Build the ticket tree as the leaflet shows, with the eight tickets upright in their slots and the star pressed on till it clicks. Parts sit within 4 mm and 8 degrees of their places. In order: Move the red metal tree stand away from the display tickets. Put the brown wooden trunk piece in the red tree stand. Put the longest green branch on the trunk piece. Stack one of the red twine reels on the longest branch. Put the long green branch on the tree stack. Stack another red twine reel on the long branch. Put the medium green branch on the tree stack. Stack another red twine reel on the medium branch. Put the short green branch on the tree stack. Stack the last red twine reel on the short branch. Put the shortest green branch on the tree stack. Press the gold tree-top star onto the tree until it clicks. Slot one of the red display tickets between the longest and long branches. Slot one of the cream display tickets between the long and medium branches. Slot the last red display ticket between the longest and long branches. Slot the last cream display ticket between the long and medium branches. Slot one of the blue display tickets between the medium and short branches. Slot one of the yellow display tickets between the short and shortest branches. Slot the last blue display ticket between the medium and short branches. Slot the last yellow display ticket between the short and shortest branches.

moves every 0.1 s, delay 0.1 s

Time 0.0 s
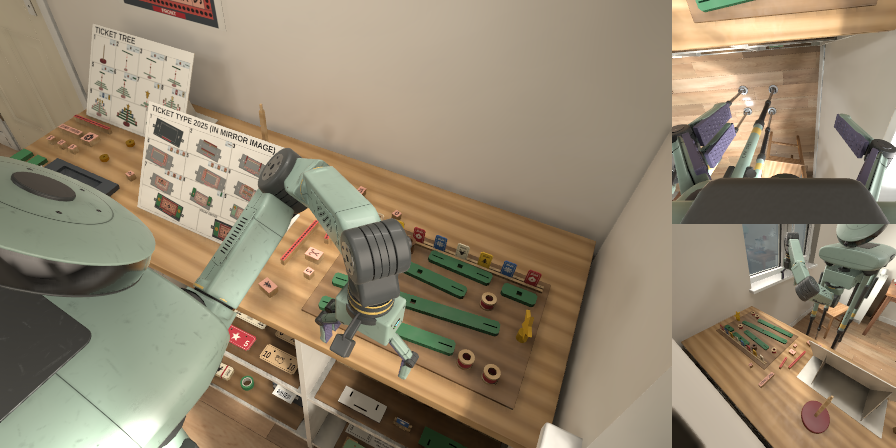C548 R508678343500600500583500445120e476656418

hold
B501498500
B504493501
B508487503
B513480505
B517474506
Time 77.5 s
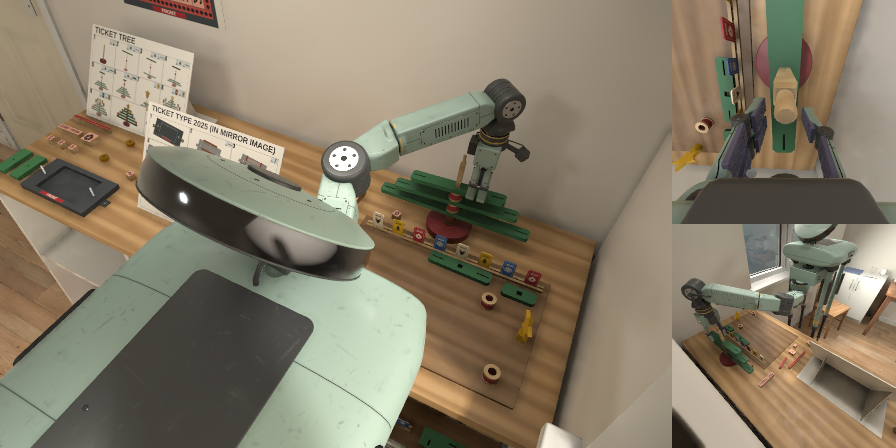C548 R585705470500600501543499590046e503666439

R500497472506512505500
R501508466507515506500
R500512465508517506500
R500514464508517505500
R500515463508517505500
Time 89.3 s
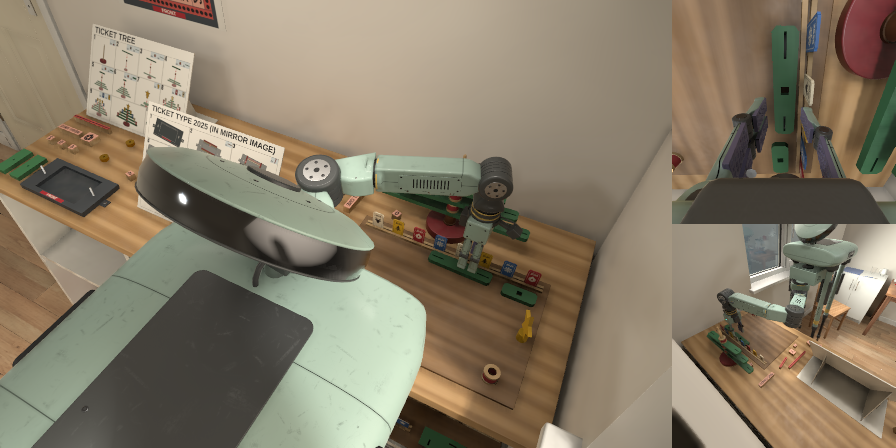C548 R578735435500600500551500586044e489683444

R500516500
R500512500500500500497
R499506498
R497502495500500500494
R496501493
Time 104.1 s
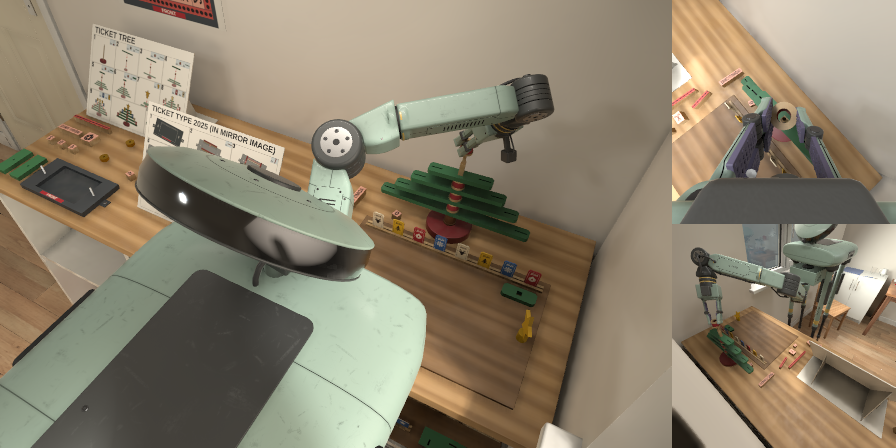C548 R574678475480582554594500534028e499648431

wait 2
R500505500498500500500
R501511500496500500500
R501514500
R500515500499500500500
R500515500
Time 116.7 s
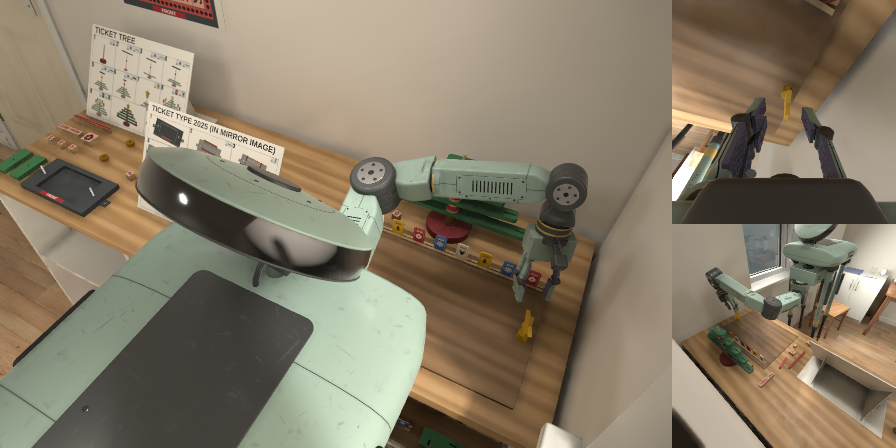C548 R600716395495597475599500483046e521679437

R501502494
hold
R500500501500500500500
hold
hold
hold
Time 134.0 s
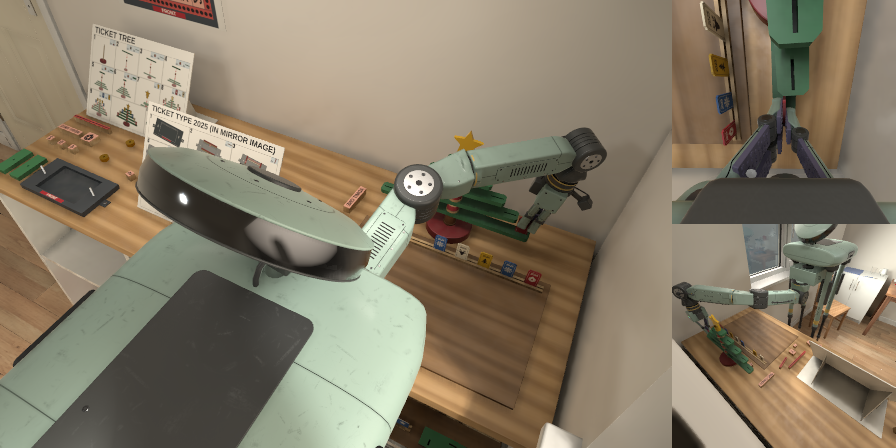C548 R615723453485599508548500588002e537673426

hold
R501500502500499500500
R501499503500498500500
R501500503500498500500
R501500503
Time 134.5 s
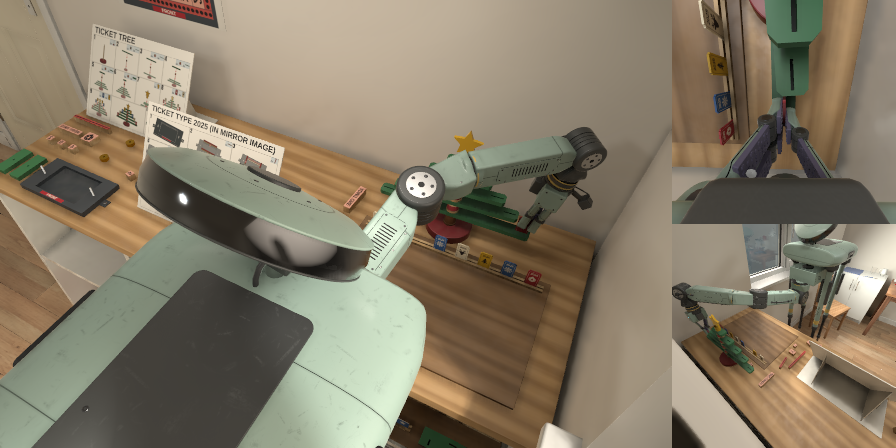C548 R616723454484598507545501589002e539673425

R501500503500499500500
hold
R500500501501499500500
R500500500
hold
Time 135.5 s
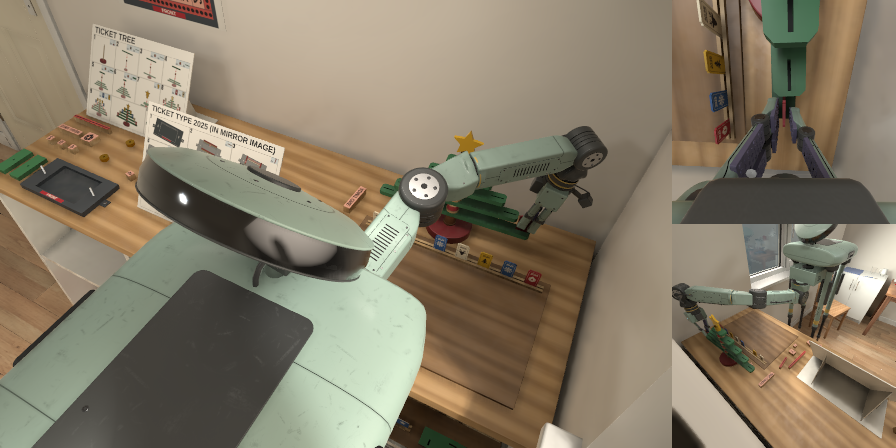C548 R616723455484598508544500590016e540673425

R500486500
R500474500
R498466499
R494465498500500500503
R477476496
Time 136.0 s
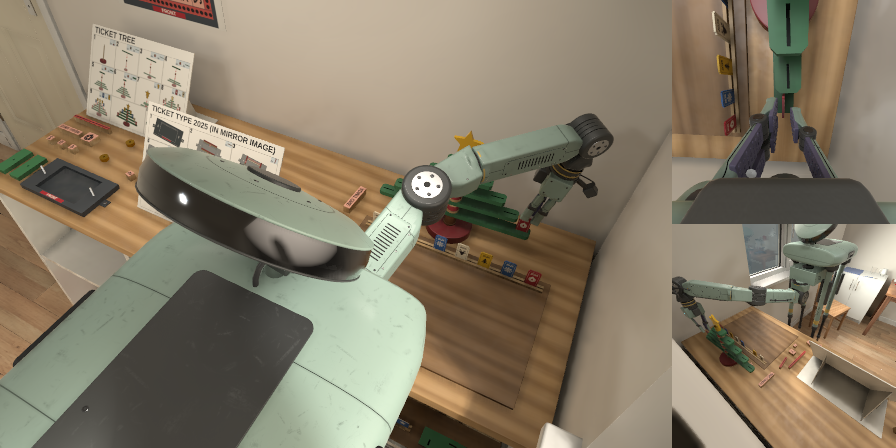C548 R615711455484598508544500590016e540667422

R460492493500501500504
R450501493
R449504493
R449507496499501501500
R449508501498501501505
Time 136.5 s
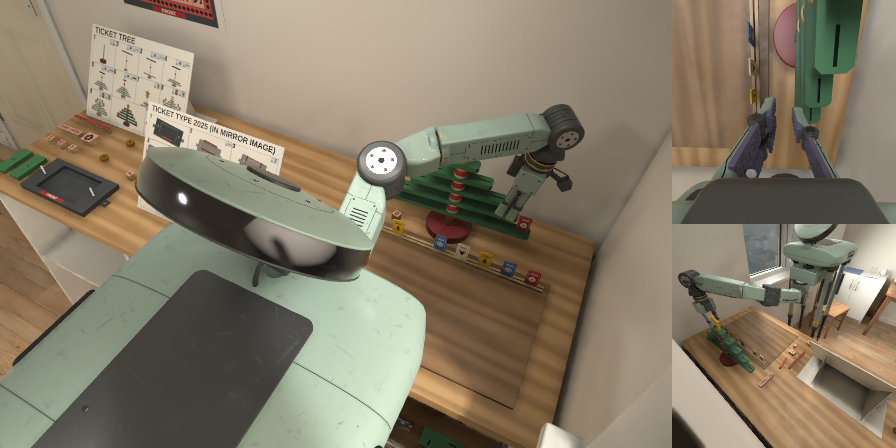C548 R593708451485598509545499589020e511662435

R448509505
R450510508499500501504
R450511511
R451511514499501500500
R452511517
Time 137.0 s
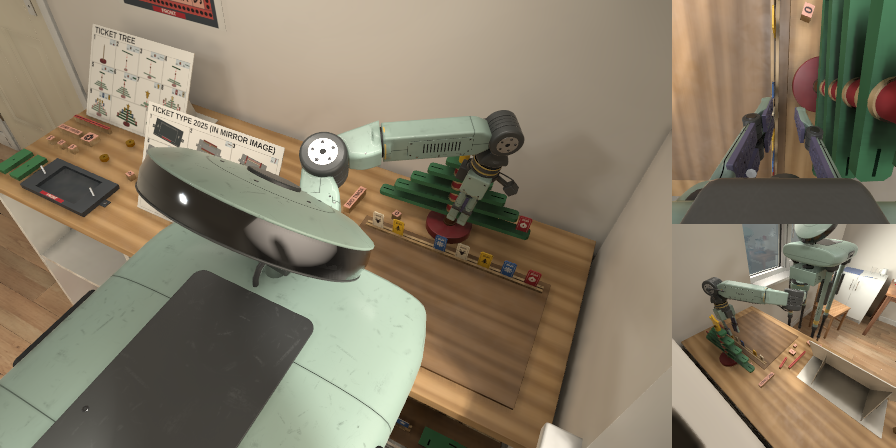C548 R566713455485598509546499589028e483662438

R454512519499500501505
R454512521499500501500
R454512521500501500504
R455511520500501500500
R456511520
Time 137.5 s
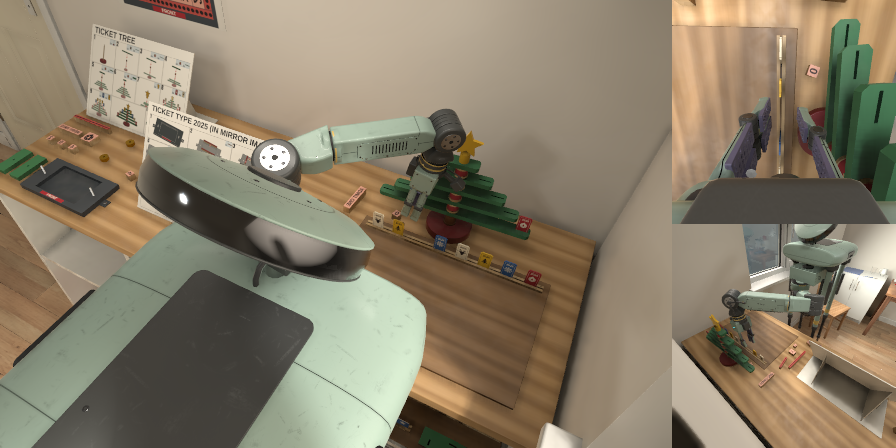C548 R541720466485599508548500588035e461666436

R461510518
R469508514
R484504507500501501500
R495502502
hold
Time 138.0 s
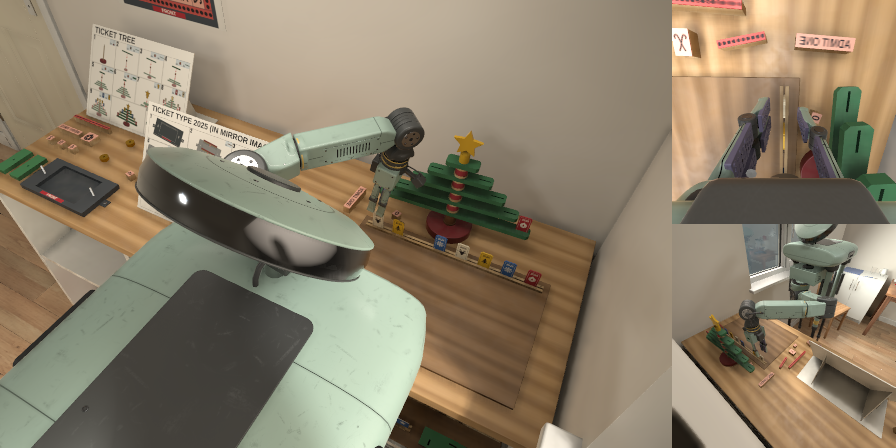C548 R525724473485599508548500587035e452669433

hold
hold
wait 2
R504510499500500500481
R507520497
R506526497
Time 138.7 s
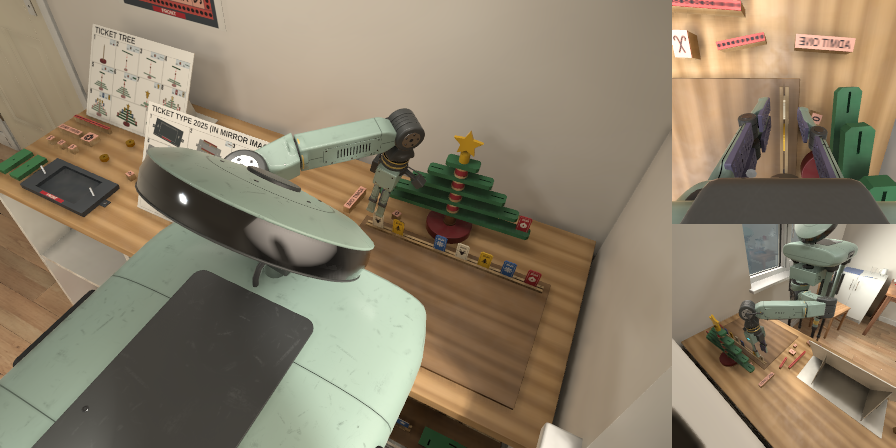C548 R526727473484598508548500588030e452670434

R502524498
R500519499
R500512500
R500506500
hold
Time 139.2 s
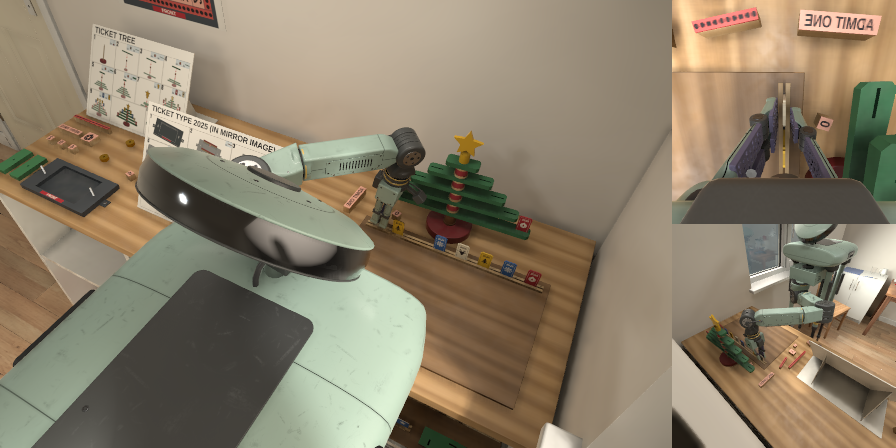C548 R527737472484598508548501588016e452674435

hold
R500500500500499500484
hold
hold
hold
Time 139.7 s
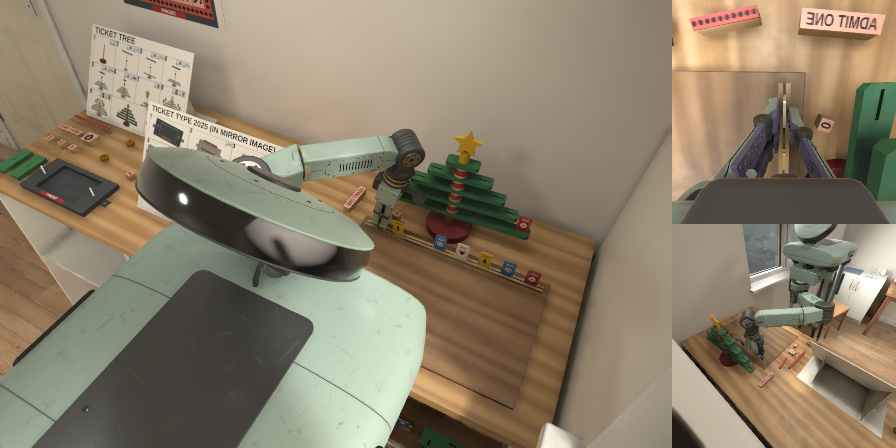C548 R527737472484598508548501588003e452674435

hold
hold
hold
hold
hold
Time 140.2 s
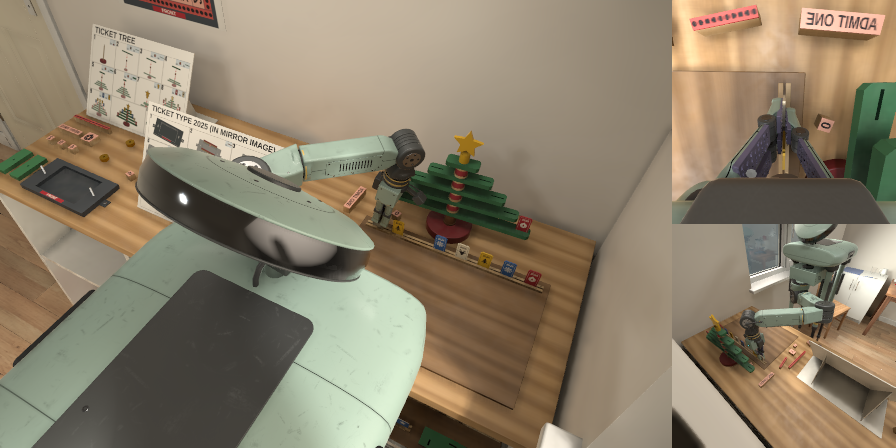C548 R527737472484598508548501588002e452674435

hold
R500491500
R502481500
R507471498
R514465495
R528465491500499500500
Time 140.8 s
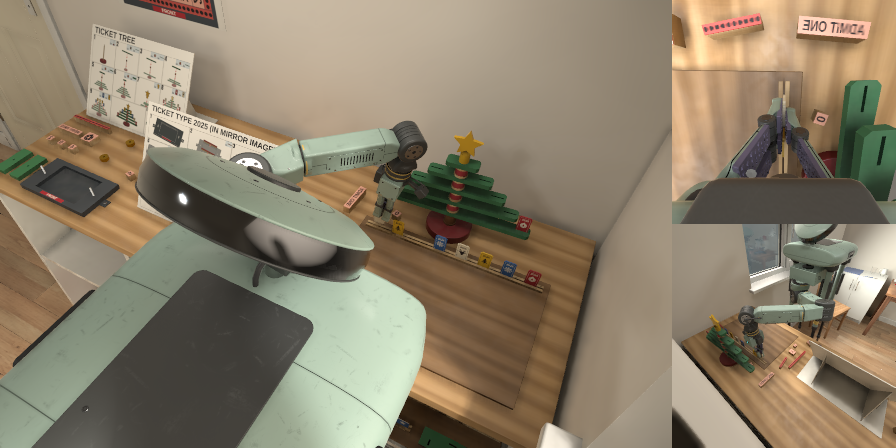C548 R529727472485598508548500588002e455669435

R540469488500498500500
R546473487500498500500
R548474486500498500500
R549476485500498500500
R548478485501498500500
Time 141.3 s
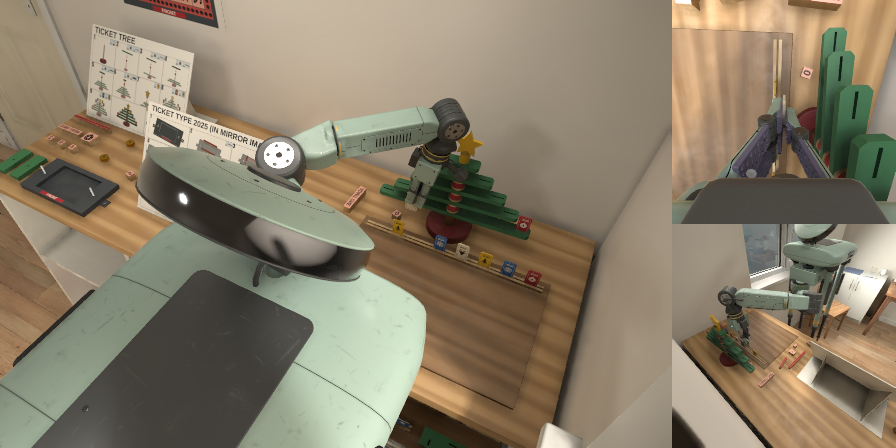C548 R552711465484598507545501590002e478661437

R549478485501498499500
R548478485500498499500
R549479485500498500500
R550481486
R551484488501498500500
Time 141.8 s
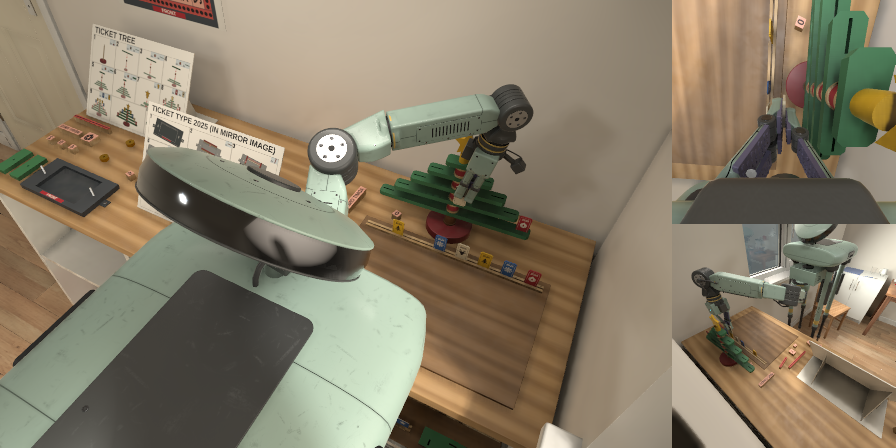C548 R579699456484598506541501591002e505657434

R553486492501498499500
R552494503501498499500
R548504514501498499500
R535517519
R521524518501499500500
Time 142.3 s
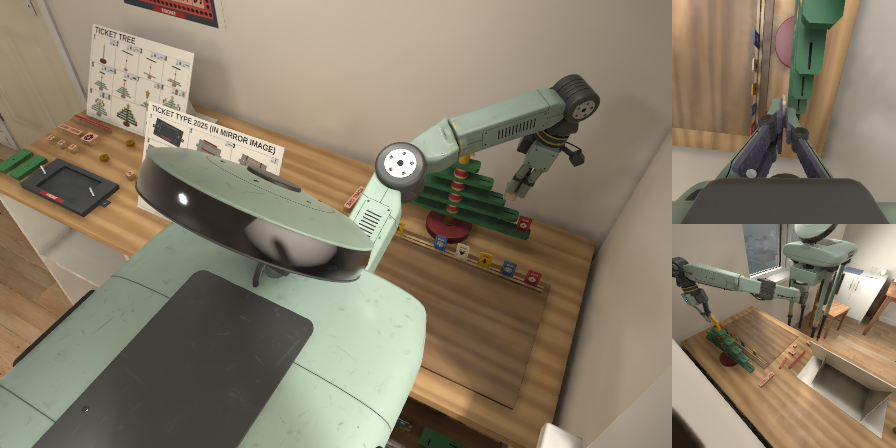C548 R605696457484599505537501593002e536662422

R509525513
R503521507
R500517504501500499500
R499513501
R499508500
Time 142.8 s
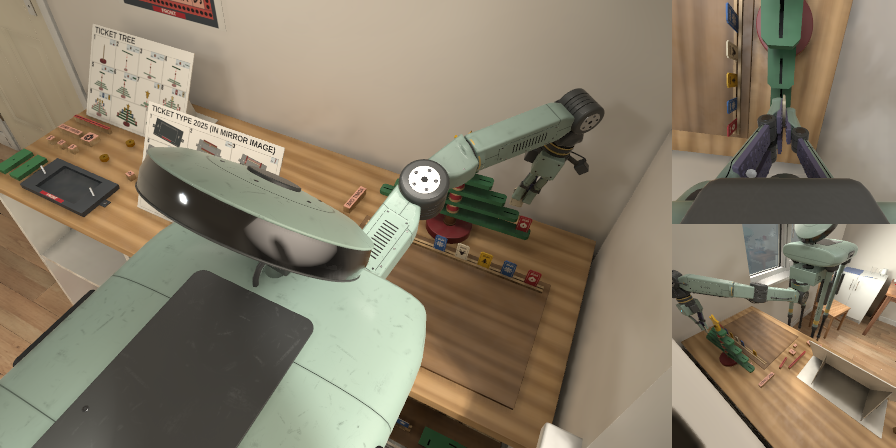C548 R609707461484598506537500593002e538667424

hold
hold
hold
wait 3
R497503499500502501500
R494507497500504501500
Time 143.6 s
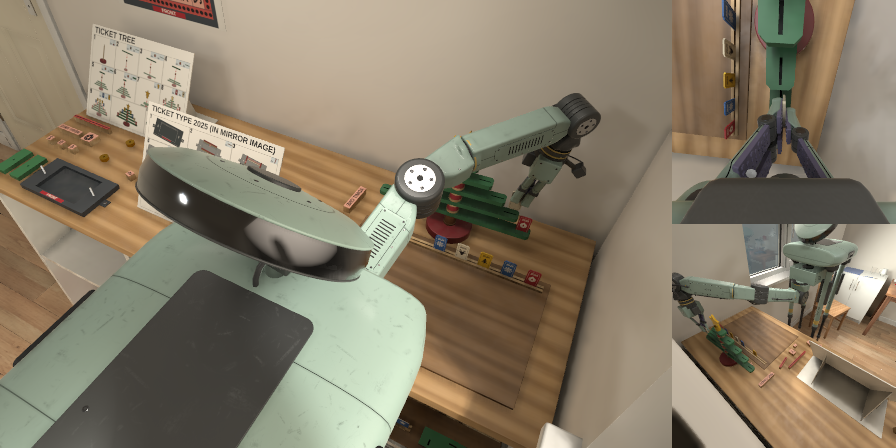C548 R609709461484598507538500593002e537667424

R495509497
R498508499500501500500
R501505500
R501503501
R499502500
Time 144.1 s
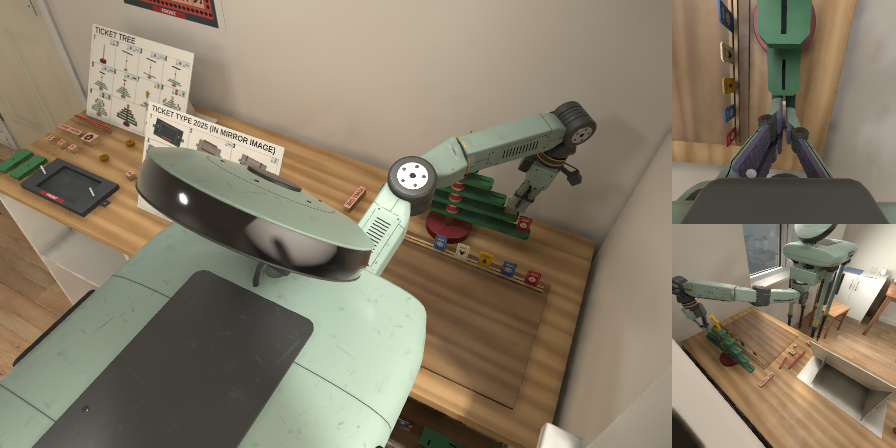C548 R608713461483598507540500592002e534668427

R498502499
R499502500
R501501500
R500501499500501500500
R499500497500502500500
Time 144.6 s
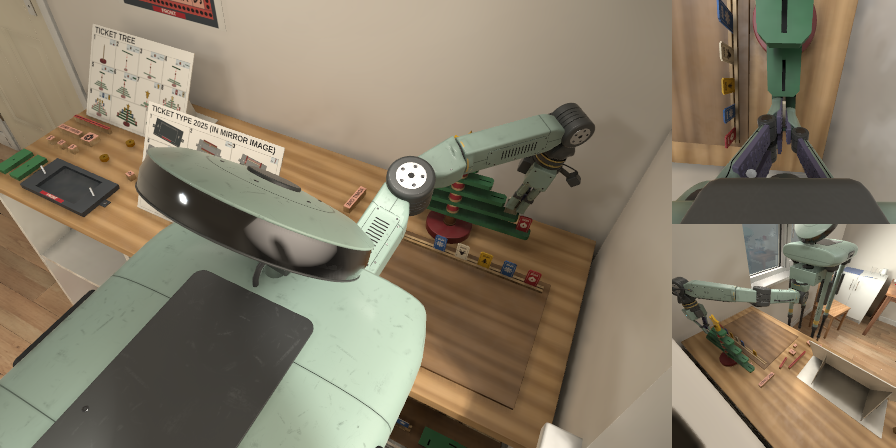C548 R607713460484598507541500591002e533668427

R498499497500503500500
R499500497
R499500498500501500500
hold
R500500500
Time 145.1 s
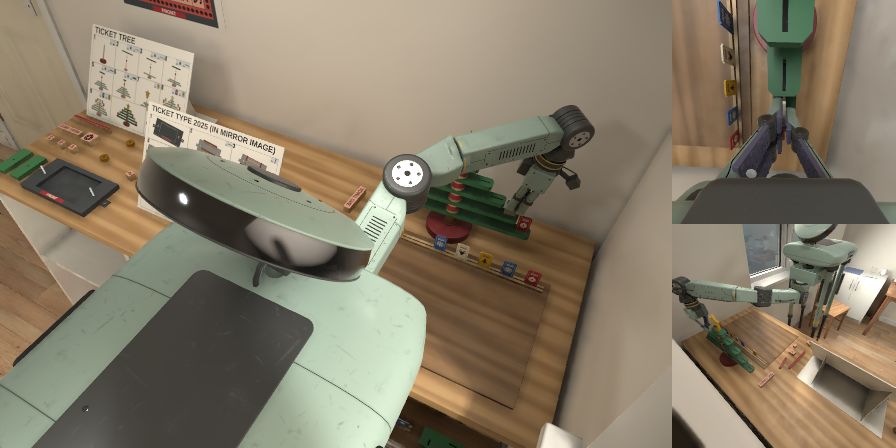C548 R607713459484598508543500590002e531667428

hold
hold
hold
R500500500500500500510
hold
hold
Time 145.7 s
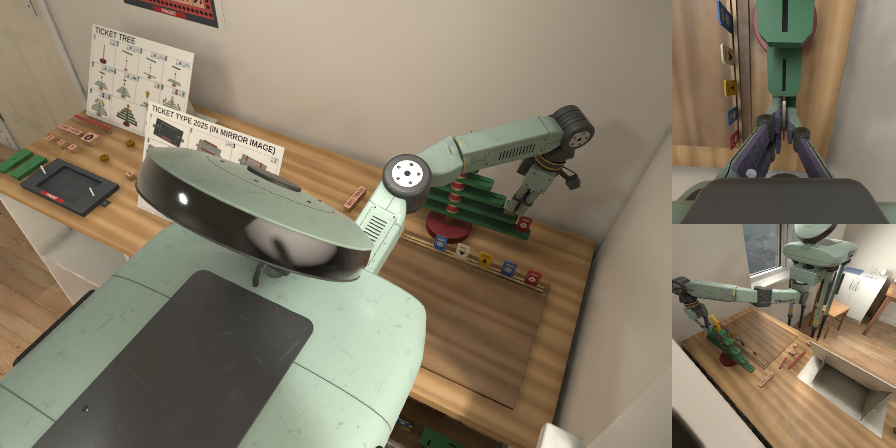C548 R607713459484598508543500590016e532668428

hold
R500491500
R500477500
R500466499500499500500
R501463498500497500500
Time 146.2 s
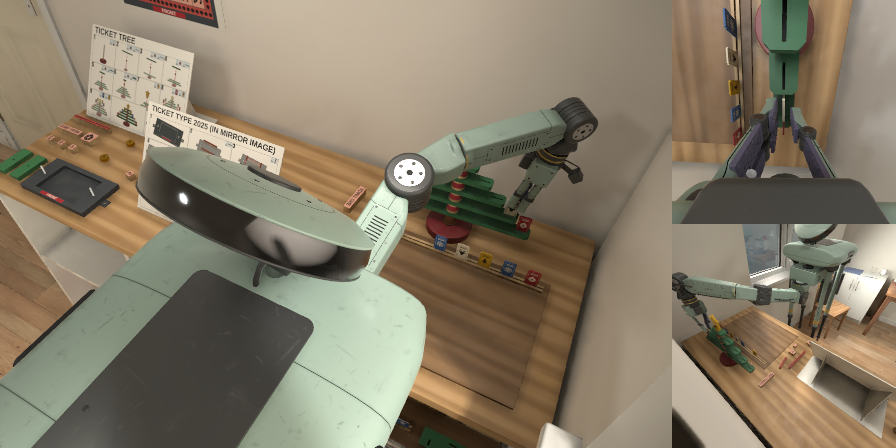C548 R607705459484598508543500590016e534664425

R501472497500492500500
R501488495500485499500
R501501493501481499503
R502506492501481499500
R502507492500481499500
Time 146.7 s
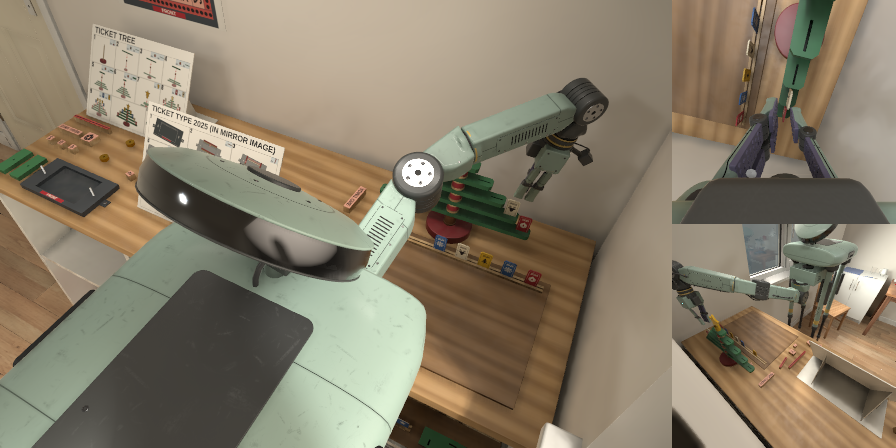C548 R608699456484599504518499598019e536662423

R502507492500481499500
R501506492500480499500
R501506492500480499500
R501506493500481499500
R502506493500481499503
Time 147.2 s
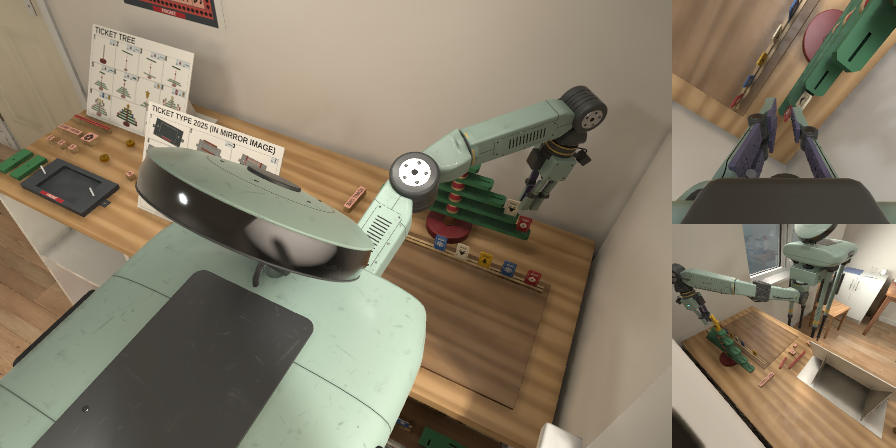C548 R608702452485599499481499598019e534663424

R502506492501481499500
R502506492501481499500
R502506492500481498500
R502506492500481498500
R502506492500480499500
